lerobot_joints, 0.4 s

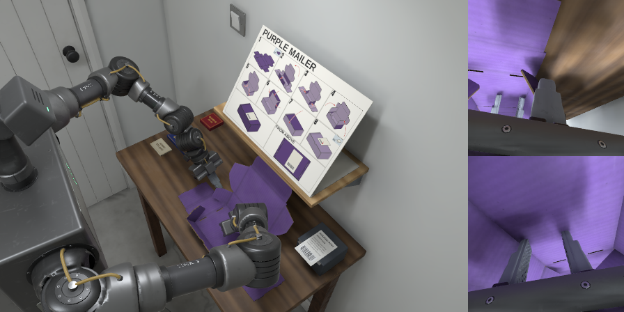R joints 77 10 -119 77 -30 2 72, 534 14 18, 4 47 -88, -100 8 0, 43. L joints 75 38 -111 93 -27 -5 57, 560 169 54, 25 -50 -83, 96 21 17, 0. Torso joints 815. Base. Camera 181 -644 1212, 32 59 -74, 88 -48 0
{"right_j1.pos": 76.5, "right_j2.pos": 9.6, "right_j3.pos": -118.7, "right_j4.pos": 76.5, "right_j5.pos": -30.0, "right_j6.pos": 2.5, "right_j7.pos": 72.2, "right_grip.pos": 40, "left_j1.pos": 75.1, "left_j2.pos": 38.4, "left_j3.pos": -111.1, "left_j4.pos": 92.8, "left_j5.pos": -26.5, "left_j6.pos": -5.1, "left_j7.pos": 57.1, "left_grip.pos": 0, "t1.pos": 814.6, "forward.pos": 0.0, "left.pos": 0.0, "turn_left.pos": 0.0}

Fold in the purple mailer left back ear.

{"right_j1.pos": 75.9, "right_j2.pos": 9.1, "right_j3.pos": -118.9, "right_j4.pos": 75.7, "right_j5.pos": -30.0, "right_j6.pos": 2.5, "right_j7.pos": 72.2, "right_grip.pos": 40, "left_j1.pos": 74.5, "left_j2.pos": 30.6, "left_j3.pos": -110.9, "left_j4.pos": 100.3, "left_j5.pos": -28.2, "left_j6.pos": -25.7, "left_j7.pos": 65.1, "left_grip.pos": 1, "t1.pos": 813.2, "forward.pos": 0.0, "left.pos": 0.0, "turn_left.pos": 0.0}
